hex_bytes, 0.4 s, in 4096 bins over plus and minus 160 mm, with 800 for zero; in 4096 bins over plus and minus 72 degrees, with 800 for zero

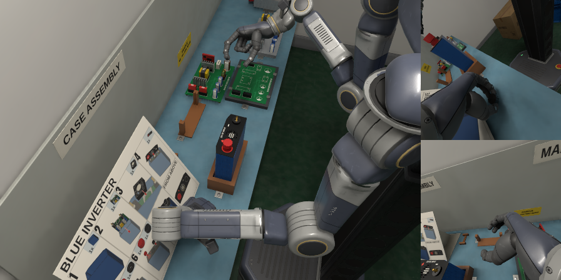R 95 697 862, -40 64 -65, -85 0 52, 50, tips 15 14 124, 24 79 125, 6 80 125, -10 40 66, -21 39 60. L -2 919 412, 0 100 0, -58 0 -82, 18, tips 15 -29 124, 24 -64 125, 7 -62 125, -10 -40 58, -21 -40 53. Base. Camera 950, 2 79 62, 100 -2 0

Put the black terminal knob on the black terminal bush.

8008008008008008007B28008008008008008008008008008008008008008008007DE7954737FD7FE665F5B8008008008027F47FE8008008007F57EC7E97FA7F47F6800800800
